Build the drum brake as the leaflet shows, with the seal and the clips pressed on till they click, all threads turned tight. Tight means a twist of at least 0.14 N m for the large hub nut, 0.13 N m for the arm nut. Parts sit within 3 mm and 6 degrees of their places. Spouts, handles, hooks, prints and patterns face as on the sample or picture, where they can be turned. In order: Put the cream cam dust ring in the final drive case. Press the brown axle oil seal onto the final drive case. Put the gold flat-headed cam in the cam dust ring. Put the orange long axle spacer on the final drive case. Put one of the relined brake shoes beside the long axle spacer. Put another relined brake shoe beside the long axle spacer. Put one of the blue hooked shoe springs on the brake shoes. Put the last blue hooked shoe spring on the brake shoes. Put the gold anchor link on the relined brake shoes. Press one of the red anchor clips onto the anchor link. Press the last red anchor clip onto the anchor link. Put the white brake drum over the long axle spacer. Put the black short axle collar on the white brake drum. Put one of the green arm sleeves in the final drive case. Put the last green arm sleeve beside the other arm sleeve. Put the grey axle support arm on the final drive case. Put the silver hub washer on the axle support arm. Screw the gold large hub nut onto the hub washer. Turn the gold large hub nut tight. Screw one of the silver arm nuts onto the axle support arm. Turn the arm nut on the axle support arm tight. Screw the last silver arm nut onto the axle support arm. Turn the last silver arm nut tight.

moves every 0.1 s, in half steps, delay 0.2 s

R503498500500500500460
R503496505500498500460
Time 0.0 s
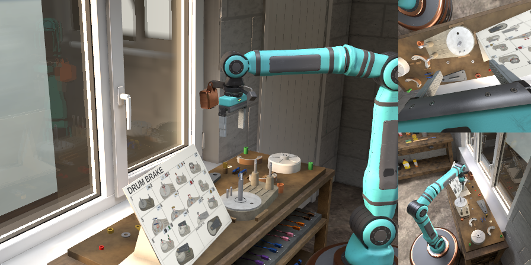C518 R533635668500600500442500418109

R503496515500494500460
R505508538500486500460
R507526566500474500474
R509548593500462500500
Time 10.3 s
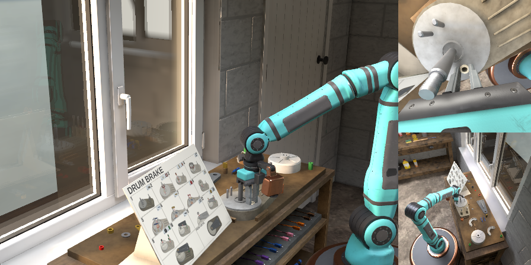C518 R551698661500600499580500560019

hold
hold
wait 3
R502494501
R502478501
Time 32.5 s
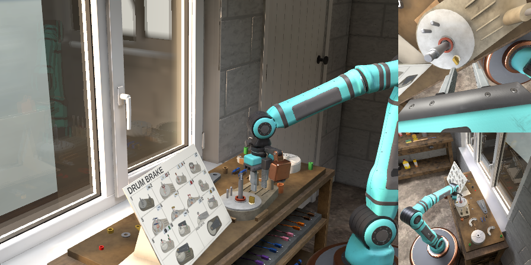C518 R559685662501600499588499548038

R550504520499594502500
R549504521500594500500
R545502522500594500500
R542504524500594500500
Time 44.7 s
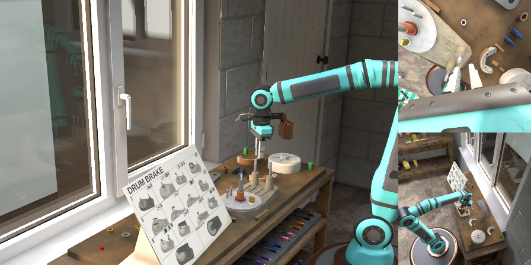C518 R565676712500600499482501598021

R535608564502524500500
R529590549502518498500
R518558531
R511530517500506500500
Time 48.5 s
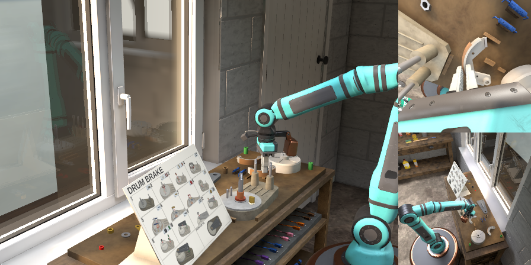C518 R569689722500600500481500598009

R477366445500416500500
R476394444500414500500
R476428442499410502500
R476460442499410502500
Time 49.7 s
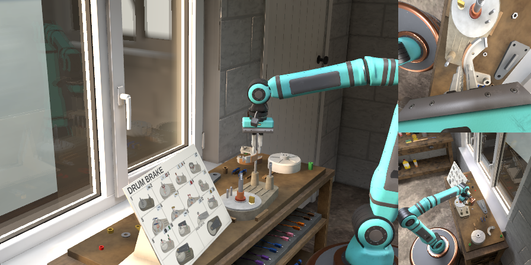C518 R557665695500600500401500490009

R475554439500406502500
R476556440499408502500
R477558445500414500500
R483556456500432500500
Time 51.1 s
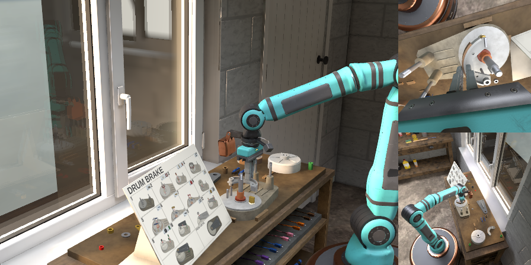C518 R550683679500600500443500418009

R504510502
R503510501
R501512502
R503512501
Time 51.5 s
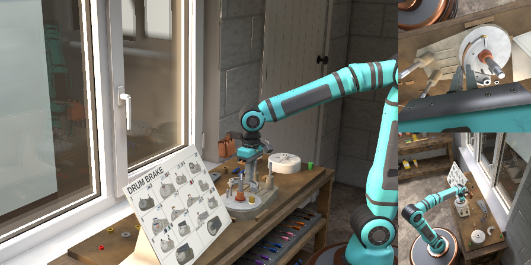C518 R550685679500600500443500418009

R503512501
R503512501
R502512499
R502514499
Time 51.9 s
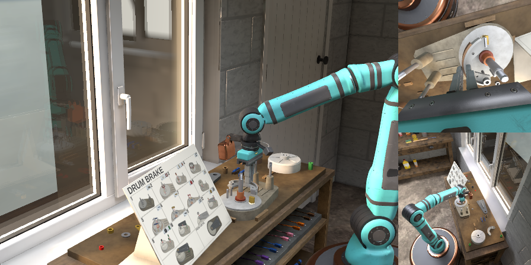C518 R550687680500600500444500417009

R502514499
R502514499
R502512499
R502512499
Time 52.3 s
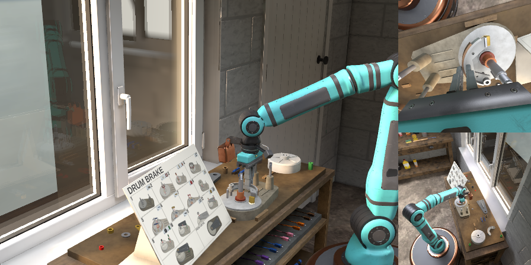C518 R550690679500600500444500417009

R502512499498502501500
R503512501
R503512501
R503508501
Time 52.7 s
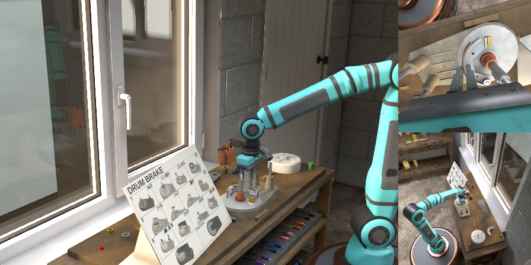C518 R550692679500600500443500418009

hold
R502500499
hold
hold
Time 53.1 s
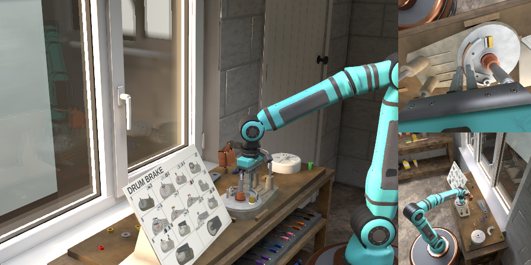C518 R550694679500600500443499418009

R503498500500500500510
R503498500500500500508
hold
hold
R501492502
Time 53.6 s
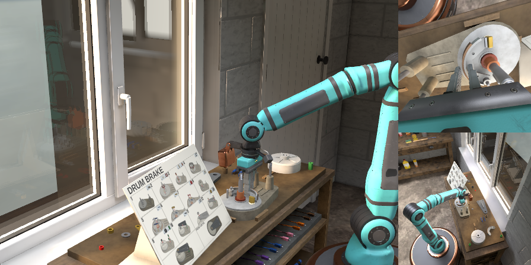C518 R550694679500600500443500418017

R501478502
R496466512501498502500
R490456531501494502500
R480462563500488500500
R469476596500482500500
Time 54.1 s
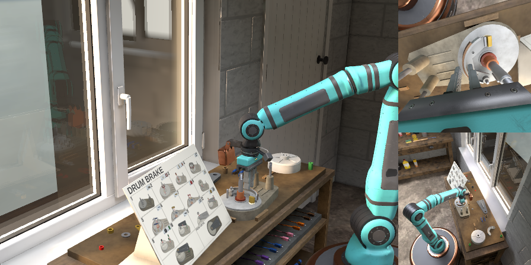C518 R550691680500600500443500418017

R465496621500476500504
R466506639502472499500
R472512648502470499500
R481514652502470499500
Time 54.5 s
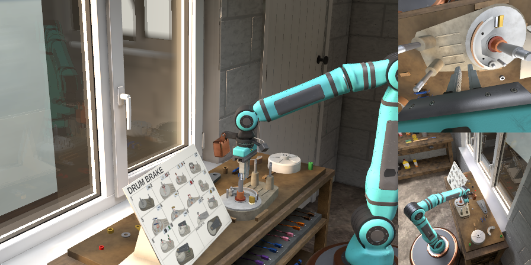C518 R545687695500600499452499412021

R490514653501470502500
R500516654501468502500
R511514654503468501500
R521516653503468501500
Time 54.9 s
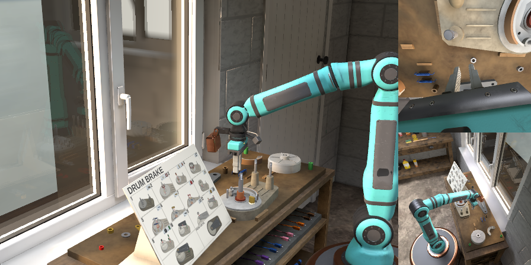C518 R541690718500600499467499406021

R534516652502468499500
R545516650502468500500
R554516647502468500500
R563514643502470500500
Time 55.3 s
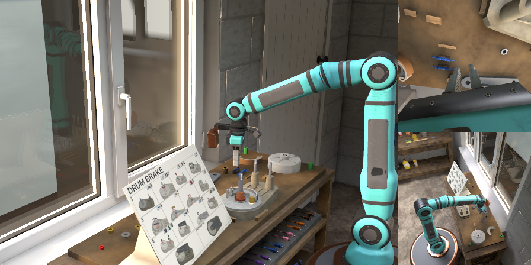C518 R544693742500600499484499401021

R570514636502470500500
R576514630502472500500
R572512611502474500500
R560508587502480500500
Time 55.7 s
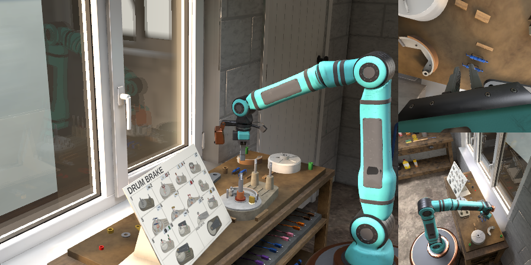C518 R554695765500600499500499400021

R543504557502486500500
R526502530
hold
hold
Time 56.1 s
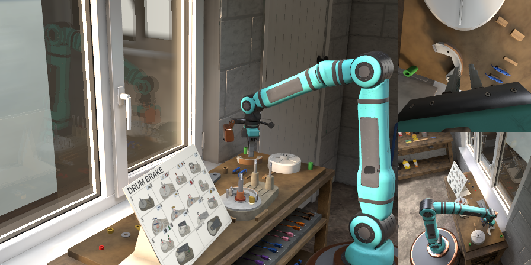C518 R563697778499600499511499401021

hold
hold
R500506498
R500514498500502500500
R500526498500504500500
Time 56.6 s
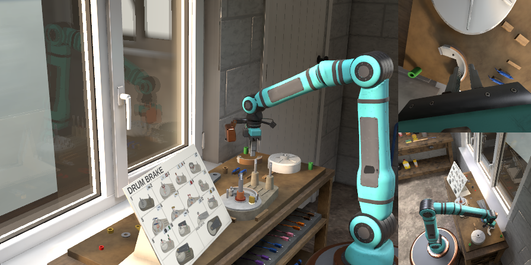C518 R564697779500600500512500401021

R500532498
R500530498500504500500
R500522498
R500512498
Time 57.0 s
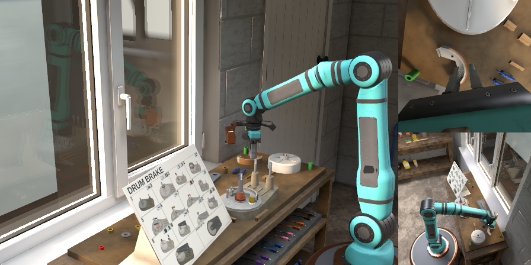C518 R563701779500600500510500401021

hold
hold
R502498498500500500479
hold
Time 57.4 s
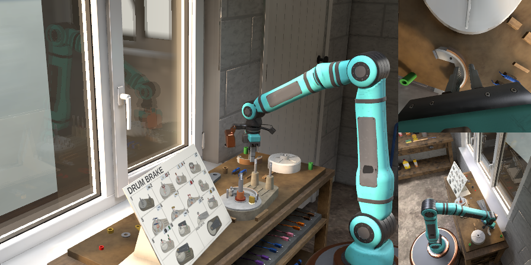C518 R563704779500600500509500400021

hold
hold
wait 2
R500480496
R499462490
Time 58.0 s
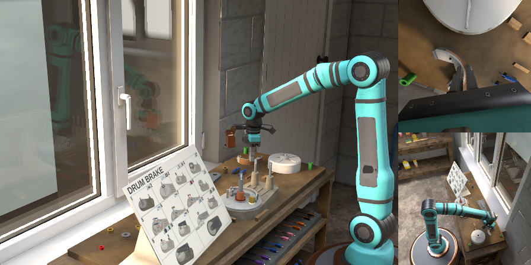C518 R563704779500600500509500400009

R491442465502506500500
R484430436502510500500
R476428404500516500500
R472428382500518500500
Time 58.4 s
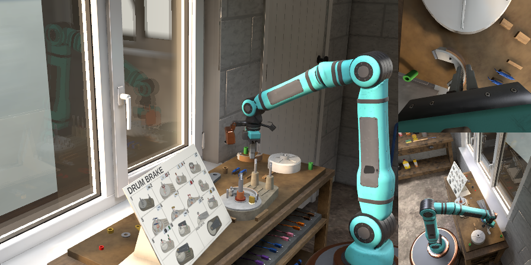C518 R562697775500600500507500400009

R470432368500522500500
R469434363500522500500
R467434360498522500500
R466436361498522502500
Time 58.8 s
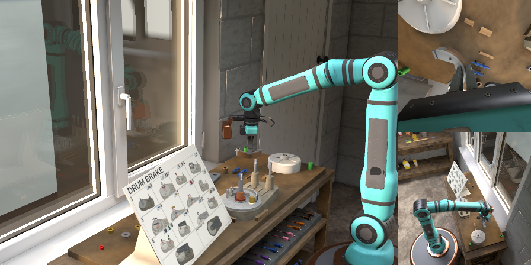C518 R558686756500600501496501400009

R466434360498522502500
R468436360498522502500
R468434361498522500500
R469436359498524500500
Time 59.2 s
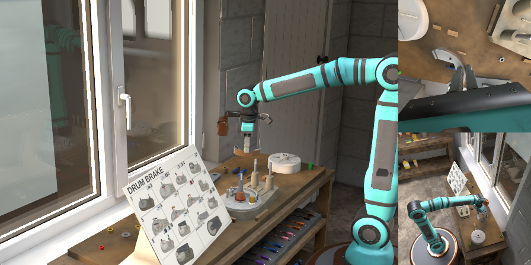C518 R552676734500600501484501401009

R467440360498524500500
R468446358498524500500
R466460356498524501500
R466474351498524501500
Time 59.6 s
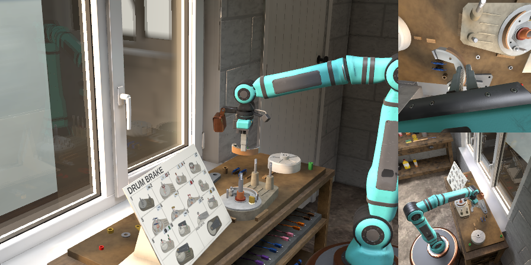C518 R547667712500600500471500404009

R465484349500524500500
R464490347500524500500
R464494348498524501500
R465500349498524501500
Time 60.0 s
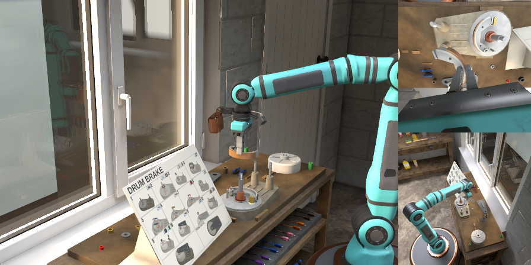C518 R541664689500600501459501409009

R467514356498524501500
R470536367498522501500
R474570390498518501500
R481592415498514501500
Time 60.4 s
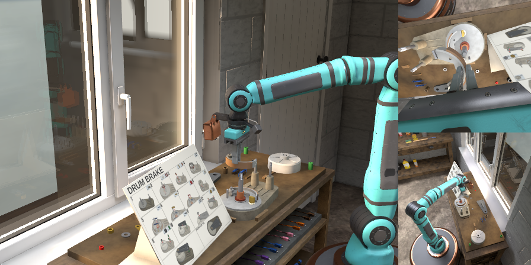C518 R536666666500600501448500415009

R490594447
R495576472
R499548488
hold
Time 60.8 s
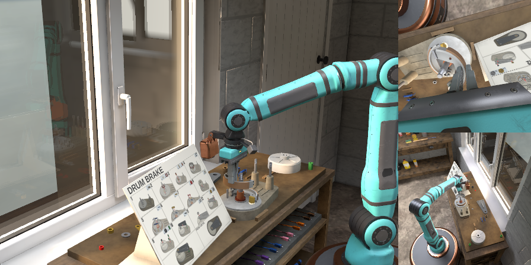C518 R533680655499600500443500418009

hold
hold
hold
hold
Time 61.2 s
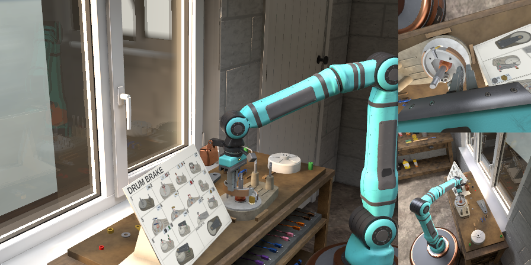C518 R533683655499600500443500418009

hold
hold
R504496502
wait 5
R500498500500502500500
R500502500
R500506500500504500500
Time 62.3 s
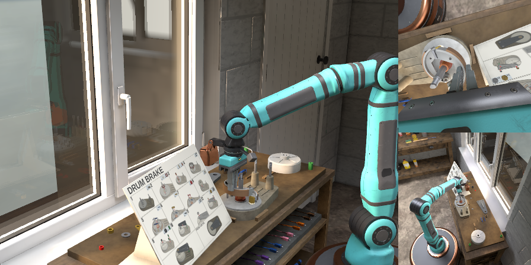C518 R533683655499600500442500418009

R500510500
R503512500
R503512500
R503512500
